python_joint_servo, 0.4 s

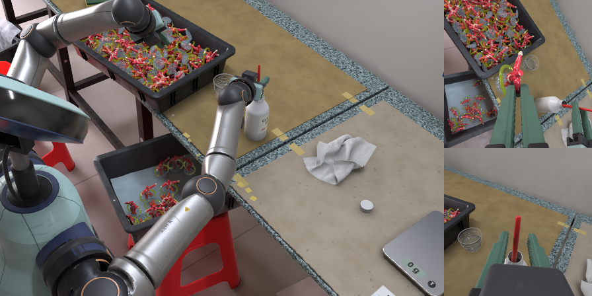R joints 90 -16 -79 29 -125 31 -152, 725 160 927, 79 47 -39, 51 -86 -2, 27. L joints 109 47 -71 100 -113 112 114, 516 303 1040, 56 33 -76, 82 -36 44, 6. Torso joints 167. Camera -101 -715 1868, 44 55 -71, 80 -60 3
right.servo_j([1.562, -0.274, -1.386, 0.511, -2.176, 0.540, -2.649])
right.gripper.move(0.027)
left.servo_j([1.906, 0.817, -1.246, 1.739, -1.979, 1.957, 1.992])
left.gripper.move(0.006)
torso.move(0.167)

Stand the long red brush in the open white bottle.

right.servo_j([1.564, -0.232, -1.402, 0.597, -2.217, 0.564, -2.578])
right.gripper.move(0.034)
left.servo_j([1.906, 0.816, -1.246, 1.739, -1.979, 1.958, 1.993])
left.gripper.move(0.000)
